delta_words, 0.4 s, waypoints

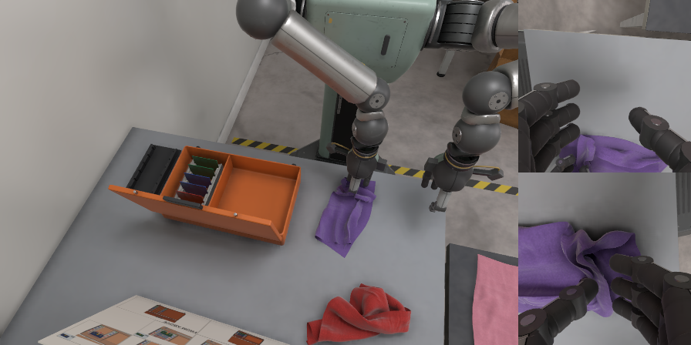R 197 853 518, 1 100 -1, 43 0 90, 11, tips 0 -15 145, 23 13 146, 0 13 146, -23 13 147. L 358 773 426, 0 100 1, -29 1 -96, 44, tips 0 32 145, 23 -31 147, 0 -30 147, -23 -30 147. Base. Camera 896, -7 83 55, 100 9 0

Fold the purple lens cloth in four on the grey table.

R right 1 up 1 away 2 tipaway 1 open 33t500482500i500518500m500518500r500518500 L right 0 open 1t500500500i500500500m500501500r500500500 B500500500
